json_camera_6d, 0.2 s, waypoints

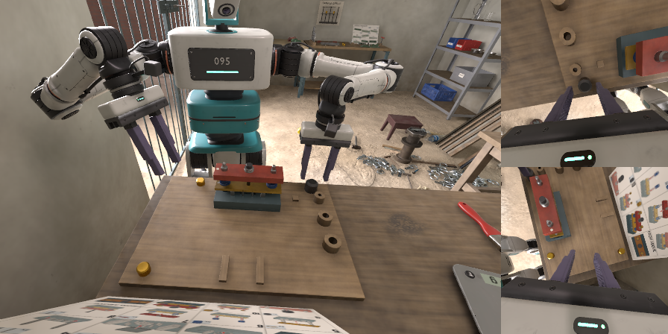R -198 -8 544, 30 85 43, -43 52 -74, 47. L 196 25 701, -4 80 60, -99 -9 5, 58. Base. Camera 1390, 3 -80 -60
{"right": {"position": [-0.198, -0.008, 0.544], "rotation": [0.853, -0.037, -0.521, -0.428, 0.523, -0.737], "gripper": 0.047}, "left": {"position": [0.196, 0.025, 0.701], "rotation": [-0.095, 0.592, -0.800, -0.995, -0.087, 0.054], "gripper": 0.058}, "base": [0.000, 0.000, 0.000]}

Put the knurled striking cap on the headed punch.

{"right": {"position": [-0.198, -0.008, 0.544], "rotation": [0.853, -0.038, -0.521, -0.428, 0.523, -0.737], "gripper": 0.047}, "left": {"position": [0.195, 0.028, 0.704], "rotation": [-0.095, 0.589, -0.802, -0.995, -0.085, 0.055], "gripper": 0.058}, "base": [0.000, 0.000, 0.000]}
